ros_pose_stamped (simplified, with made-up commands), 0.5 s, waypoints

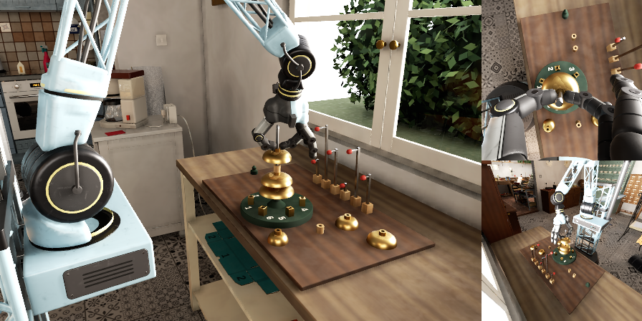R 609 125 211, 11 39 -91, 95 -30 -2, 10, tips 0 -20 159, 30 97 176, 0 13 161, -30 94 176. Base. Camera 41 -703 529, 45 83 -33, 88 -48 -2
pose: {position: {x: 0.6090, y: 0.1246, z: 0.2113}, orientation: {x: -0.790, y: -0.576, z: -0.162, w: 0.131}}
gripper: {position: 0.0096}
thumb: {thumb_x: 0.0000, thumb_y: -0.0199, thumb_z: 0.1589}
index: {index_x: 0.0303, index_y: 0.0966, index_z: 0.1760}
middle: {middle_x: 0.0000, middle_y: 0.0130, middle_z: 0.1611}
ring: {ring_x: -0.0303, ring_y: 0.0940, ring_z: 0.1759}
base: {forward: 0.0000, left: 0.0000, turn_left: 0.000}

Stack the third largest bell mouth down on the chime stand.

pose: {position: {x: 0.6084, y: 0.1243, z: 0.1741}, orientation: {x: -0.787, y: -0.569, z: -0.187, w: 0.147}}
gripper: {position: 0.0000}
thumb: {thumb_x: 0.0000, thumb_y: -0.0107, thumb_z: 0.1534}
index: {index_x: 0.0303, index_y: 0.0970, index_z: 0.1758}
middle: {middle_x: 0.0000, middle_y: -0.0015, middle_z: 0.1526}
ring: {ring_x: -0.0303, ring_y: 0.0947, ring_z: 0.1758}
base: {forward: -0.0005, left: 0.0000, turn_left: 0.001}
